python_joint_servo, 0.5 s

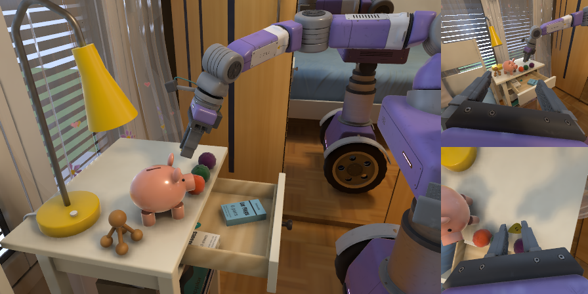R joints 9 86 61 67 79 -62 40, 631 67 156, 39 16 -91, 37 -93 0, 30. L joints 89 26 -3 133 62 88 -19, 220 371 285, 89 -45 -7, -45 -83 -33, 94. Torso joints 134. Camera 393 712 516, 20 -86 -46, -97 -22 -2
right.servo_j([0.163, 1.500, 1.066, 1.175, 1.371, -1.083, 0.699])
right.gripper.move(0.030)
left.servo_j([1.549, 0.460, -0.056, 2.315, 1.086, 1.537, -0.334])
left.gripper.move(0.094)
torso.move(0.134)

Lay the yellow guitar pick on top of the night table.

right.servo_j([0.148, 1.597, 1.023, 1.003, 1.354, -0.996, 0.577])
right.gripper.move(0.027)
